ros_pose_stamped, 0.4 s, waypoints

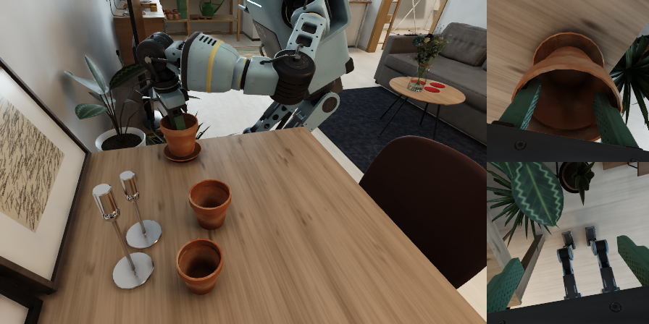R 432 16 321, 0 0 -100, 0 -100 0, 110. L 507 397 93, -13 -5 -99, 24 -97 1, 61. Camera 532 1062 480, -25 -75 -61, -96 29 4
right_pose: {position: {x: 0.4318, y: 0.0162, z: 0.3213}, orientation: {x: -1.000, y: 0.000, z: 0.000, w: 0.000}}
right_gripper: {position: 0.1100}
left_pose: {position: {x: 0.5066, y: 0.3974, z: 0.0933}, orientation: {x: 0.991, y: 0.118, z: -0.066, w: 0.015}}
left_gripper: {position: 0.0608}

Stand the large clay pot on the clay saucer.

right_pose: {position: {x: 0.4316, y: 0.0162, z: 0.3214}, orientation: {x: -1.000, y: 0.000, z: 0.000, w: 0.000}}
left_pose: {position: {x: 0.5067, y: 0.3973, z: 0.0812}, orientation: {x: 0.991, y: 0.118, z: -0.062, w: 0.012}}
left_gripper: {position: 0.0437}
